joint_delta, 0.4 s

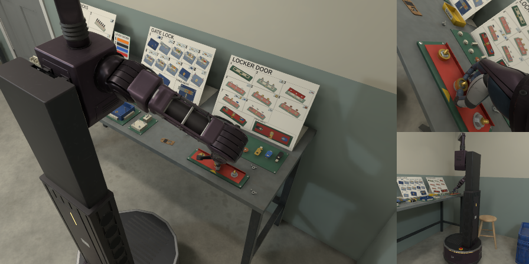R joints 24 73 -83 99 -12 -11 76, 331 -305 822, 0 0 -100, 89 45 0, 14, tips 14 21 90, 15 57 92, 5 38 53, -9 34 48, -18 34 44. Torso joints 808. Base. Camera -409 -734 1803, 59 42 -68, 58 -81 0

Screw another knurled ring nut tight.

R393478601576487251687486t501507498i501493497m500500500r500501499l500501499 T499 B500500500
